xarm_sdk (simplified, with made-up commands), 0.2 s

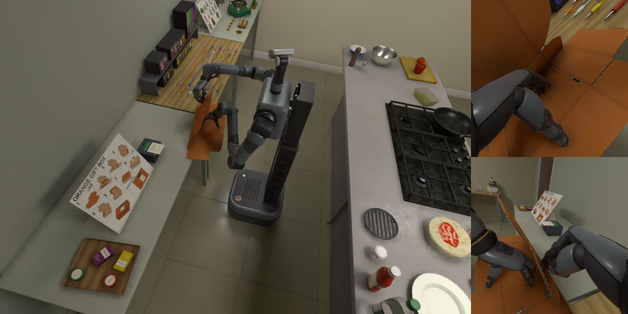R 505 -100 1016, -27 46 -85, 59 77 23, 0, tips 15 45 122, 24 50 125, 6 51 125, -13 48 121. L 430 -35 881, -2 1 -100, -99 13 2, 96, tips 17 13 122, 29 -106 123, 6 -102 125, -18 -107 121. Base. Camera 59 1212 2161, 8 -62 -78, -97 -22 7
right.set_servo_cartesian([505.1, -99.7, 1016.2, 164.6, -28.4, 150.1])
right.set_gripper_position(0)
right.move_thumb(14.5, 45.1, 121.9)
right.move_index(23.7, 49.9, 124.5)
right.move_middle(5.6, 51.2, 124.6)
right.move_ring(-12.6, 47.8, 121.2)
left.set_servo_cartesian([429.8, -34.6, 880.6, 178.8, 0.3, -97.6])
left.set_gripper_position(850)
left.move_thumb(17.0, 13.1, 121.8)
left.move_index(29.1, -106.1, 123.4)
left.move_middle(5.6, -101.9, 125.3)
left.move_ring(-18.0, -107.0, 121.0)
base.move(0.0, 0.0, 0.0)

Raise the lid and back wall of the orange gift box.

right.set_servo_cartesian([495.5, -100.0, 1010.1, 164.9, -27.6, 150.8])
right.move_thumb(20.6, 68.1, 110.9)
right.move_index(22.7, 35.1, 117.6)
right.move_middle(5.6, 42.6, 120.1)
right.move_ring(-12.6, 51.6, 121.2)
left.set_servo_cartesian([429.5, -34.8, 868.9, 176.2, 0.1, -97.9])
left.set_gripper_position(847)
left.move_thumb(17.1, 13.2, 122.4)
left.move_index(29.1, -106.0, 123.5)
left.move_middle(5.6, -108.4, 125.4)
